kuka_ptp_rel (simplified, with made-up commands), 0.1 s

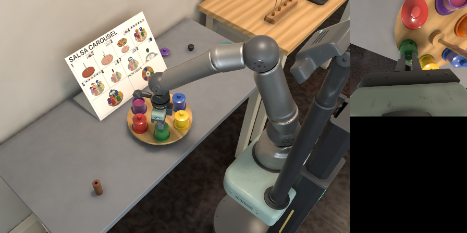R joints -49 17 -20 115 7 49 -6, 417 228 121, 1 -1 -100, 52 -86 1, 17. Torso joints 468. Base. Camera -180 816 1203, 42 -47 -78, -74 -67 0

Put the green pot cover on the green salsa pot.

PTP_REL {A1 0.04, A2 0.00, A3 0.00, A4 0.04, A5 0.03, A6 -0.08, A7 -0.05}
GRIP(32.5)
